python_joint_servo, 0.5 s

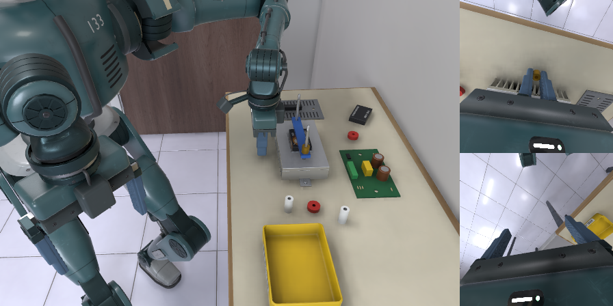R joints 108 42 -90 114 -73 95 -108, 391 -144 946, 0 0 -100, 0 100 0, 110. L joints 74 73 -84 131 80 -86 102, 329 275 785, 0 0 -100, -68 73 0, 15. Torso joints 269. Base. Camera 710 -232 1325, -52 54 -66, 74 67 -3
right.servo_j([1.884, 0.738, -1.571, 1.983, -1.273, 1.665, -1.882])
right.gripper.move(0.110)
left.servo_j([1.290, 1.273, -1.462, 2.294, 1.403, -1.505, 1.773])
left.gripper.move(0.015)
torso.move(0.269)
base.move(0.000, 0.000, 0.000)

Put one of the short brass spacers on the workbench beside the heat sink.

left.servo_j([1.263, 1.270, -1.476, 2.288, 1.369, -1.477, 1.774])
left.gripper.move(0.028)
